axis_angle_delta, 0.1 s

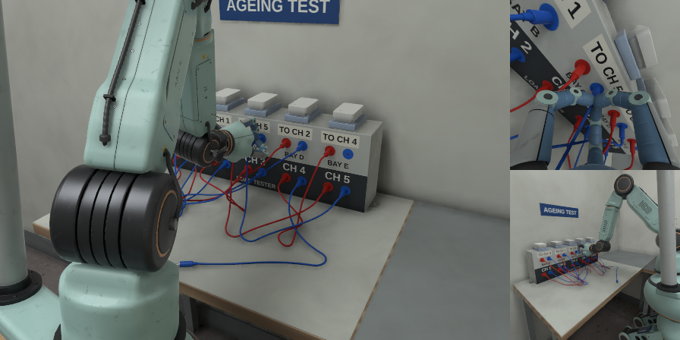R 511 217 152, 95 13 -30, 26 -84 47, 2, tips 0 -10 132, 5 3 130, -9 6 133. Base. Camera -275 -399 546, 71 56 -43, 61 -79 -3

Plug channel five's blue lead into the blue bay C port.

position: -1.6 -0.2 0.7; rotation: -0.42 -0.90 -0.15 0.1; gripper: 2.2; thumb: 0.0 -1.3 0.2; index: 1.3 0.8 0.3; middle: -1.1 0.5 0.0
base: 0.0 0.0 0.0
